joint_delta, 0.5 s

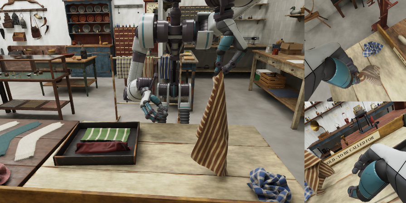R joints 8 16 -16 132 7 -56 77, 575 -54 970, 42 73 -54, 87 -50 0, 36, tips 21 30 153, 30 86 154, 6 87 154. L joints 139 30 -126 86 112 -87 138, 758 166 1242, 3 -41 -91, 5 -91 41, 0, tips 22 -55 153, 29 -70 157, 6 -59 154. Torso joints 533. Base. Camera 1499 11 1402, -93 -11 -36, -11 99 -2

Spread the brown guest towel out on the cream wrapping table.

R501500500501501499500501t500500500i500501499m500500500 L486432467371529427554500t502477490i500523491m501506496 B500500500
